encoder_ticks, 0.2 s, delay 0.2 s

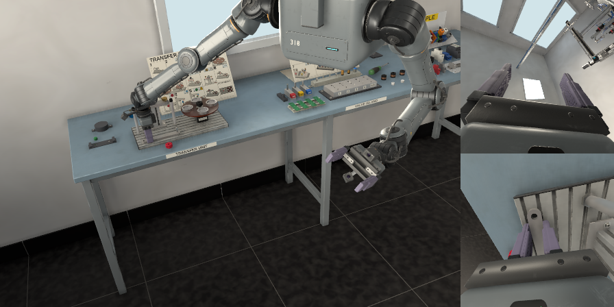R joints 27 42 74 14 31 -58 106, 229 -779 853, 0 0 -100, -50 -86 0, 23. L joints -37 9 6 126 0 17 36, 423 290 1199, 96 -6 28, 18 90 -40, 94. Torso joints 619. Base. Camera 1270 688 1871, -61 -57 -55, -64 77 -9
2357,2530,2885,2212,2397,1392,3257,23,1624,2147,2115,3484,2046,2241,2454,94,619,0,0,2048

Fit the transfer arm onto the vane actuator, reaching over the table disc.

2385,2459,2821,2361,2606,1352,3070,0,1624,2148,2115,3486,2046,2240,2455,94,618,0,0,2048
